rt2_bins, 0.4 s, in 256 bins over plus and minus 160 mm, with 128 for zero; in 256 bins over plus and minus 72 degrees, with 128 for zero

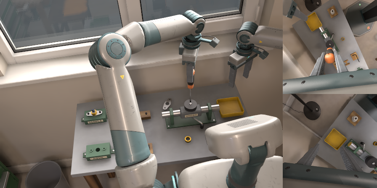R 641 -217 182, 0 0 -100, -50 87 0, 80. L 585 15 307, 0 0 -100, -93 36 0, 31. Base. Camera -235 191 1151, 67 3 -74, -8 -99 -11

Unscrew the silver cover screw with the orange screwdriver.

0 128 128 128 128 128 128 97 128 128 128 128 128 48 212 128 128 128
